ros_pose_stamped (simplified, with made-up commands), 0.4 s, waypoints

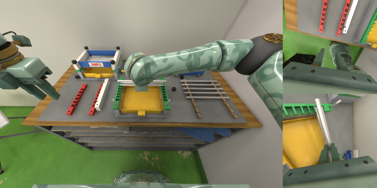R 534 -1 137, 64 -1 -77, 77 -1 64, 11. L 374 301 219, 1 0 -100, -1 -100 0, 36. Base. Head 0 50. Camera 183 1 455, 64 0 -77, 0 -100 0
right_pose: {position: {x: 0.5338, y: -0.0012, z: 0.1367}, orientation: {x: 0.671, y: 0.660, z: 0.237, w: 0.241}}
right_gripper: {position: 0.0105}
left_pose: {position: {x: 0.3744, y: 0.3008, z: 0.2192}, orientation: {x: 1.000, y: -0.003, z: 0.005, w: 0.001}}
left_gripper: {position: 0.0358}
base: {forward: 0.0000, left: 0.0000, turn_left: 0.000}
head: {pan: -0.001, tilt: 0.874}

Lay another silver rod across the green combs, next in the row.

right_pose: {position: {x: 0.5349, y: -0.0004, z: 0.1266}, orientation: {x: 0.670, y: 0.658, z: 0.242, w: 0.243}}
right_gripper: {position: 0.0075}
left_pose: {position: {x: 0.3744, y: 0.3003, z: 0.2192}, orientation: {x: 1.000, y: -0.003, z: 0.005, w: 0.001}}
base: {forward: 0.0000, left: 0.0001, turn_left: 0.000}
